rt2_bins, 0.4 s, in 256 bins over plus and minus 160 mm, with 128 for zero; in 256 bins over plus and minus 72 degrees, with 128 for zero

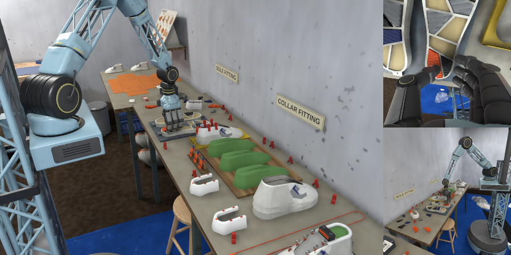R 573 302 63, 0 0 -100, 3 -100 0, 31, tips 0 -28 176, 30 25 178, 0 26 178, -30 25 177. Base. Camera 66 -983 717, 39 81 -44, 89 -45 -3

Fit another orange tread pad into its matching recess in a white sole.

0 128 128 140 128 128 128 203 128 128 128 128 128 128 128 128 128 128 128 129 128 128 128
